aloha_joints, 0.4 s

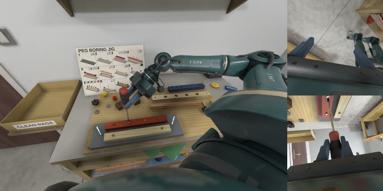R joints 83 77 -87 120 -54 51 -56, 390 -175 188, 10 77 -63, -99 11 -1, 30. L joints 47 114 -32 108 111 -101 4, 271 513 289, 0 0 -100, 0 -100 0, 110. Torso joints 427. Base. Head -36 42. Camera 97 -49 502, 60 -44 -67, -59 -81 0
[0.825, 1.982, -0.563, 1.880, 1.932, -1.765, 0.077, 1.00, 1.451, 1.345, -1.522, 2.101, -0.936, 0.891, -0.974, 0.27, 0.427, 0.000, 0.000, 0.000, -0.626, 0.731]

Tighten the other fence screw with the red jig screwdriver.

[0.825, 1.982, -0.561, 1.879, 1.932, -1.767, 0.077, 1.00, 1.469, 1.057, -1.514, 1.729, -0.727, 1.407, -1.482, 0.00, 0.426, 0.000, 0.000, 0.000, -0.625, 0.731]
